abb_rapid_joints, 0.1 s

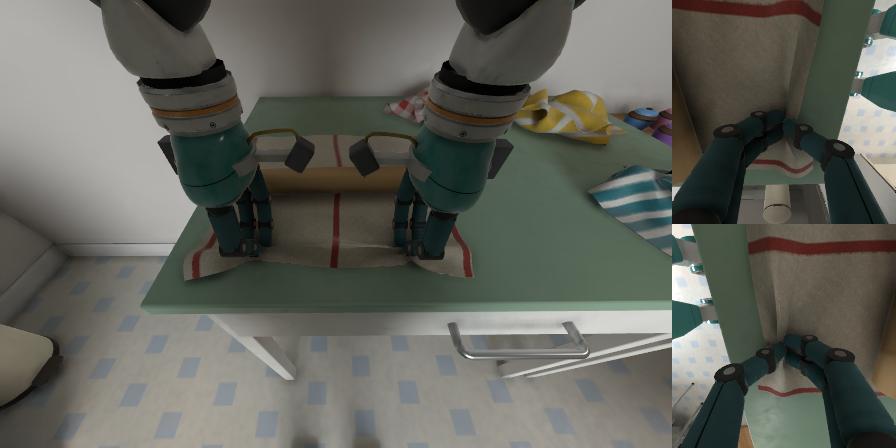R joints 77 45 -85 114 74 -75 86, 352 -95 817, -1 0 -100, 100 0 -1, 0, tips 0 -6 145, 12 8 147, -12 8 146. L joints 72 45 -79 112 75 -80 82, 353 102 817, -5 0 -100, -100 0 5, 0, tips 0 7 146, 12 -7 146, -12 -8 146. Torso joints 487. Base. Head 0 49. Camera 186 0 1041, 66 0 -75, 0 -100 0
T_ROB_R: MoveAbsJ [76.5,45.5,-85.1,113.8,73.8,-75.5,86.0], vmax, fine, tool0;
T_ROB_R: g_MoveTo 0.0;
T_ROB_R: Set_thumb [0.0,-6.0,145.3];
T_ROB_R: Set_index [11.5,7.9,146.5];
T_ROB_R: Set_middle [-11.5,7.9,146.4];
T_ROB_L: MoveAbsJ [71.8,45.5,-79.1,111.9,74.6,-80.4,81.7], vmax, fine, tool0;
T_ROB_L: g_MoveTo 0.0;
T_ROB_L: Set_thumb [0.0,7.3,145.7];
T_ROB_L: Set_index [11.5,-7.5,146.3];
T_ROB_L: Set_middle [-11.5,-7.6,146.4];
Set_torso [486.9];
Set_base [0.0,0.0,0.0];
Set_head [-0.1,48.8];

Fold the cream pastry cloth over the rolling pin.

T_ROB_R: MoveAbsJ [76.4,45.4,-85.3,113.7,73.6,-75.5,86.1], vmax, fine, tool0;
T_ROB_R: Set_thumb [0.0,-2.0,145.3];
T_ROB_R: Set_index [11.5,2.9,146.5];
T_ROB_R: Set_middle [-11.5,3.4,146.4];
T_ROB_L: MoveAbsJ [71.6,45.3,-79.4,111.6,74.3,-80.2,81.5], vmax, fine, tool0;
T_ROB_L: Set_index [11.5,-3.3,146.2];
T_ROB_L: Set_middle [-11.5,-3.1,146.3];
Set_base [0.1,0.0,0.0];
Set_head [-0.3,48.7];
